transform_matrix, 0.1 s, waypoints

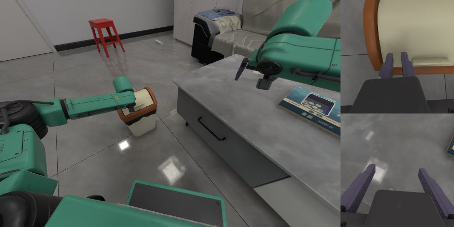R 553 -217 588, 55 -20 -81, -34 -94 0, 80. L 557 353 348, 33 35 -88, 73 -69 0, 14. Camera 130 14 827, 65 12 -75, 17 -98 0
right matrix: 0.762 -0.343 0.549 0.553 -0.277 -0.940 -0.202 -0.217 0.585 0.002 -0.811 0.588; gripper: 0.080
left matrix: 0.603 0.726 0.329 0.557 0.638 -0.687 0.347 0.353 0.478 0.001 -0.878 0.348; gripper: 0.014

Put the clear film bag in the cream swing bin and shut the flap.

right matrix: 0.757 -0.345 0.554 0.552 -0.279 -0.938 -0.204 -0.217 0.591 0.000 -0.807 0.587
left matrix: 0.599 0.727 0.335 0.542 0.637 -0.686 0.351 0.338 0.485 0.003 -0.874 0.378; gripper: 0.048
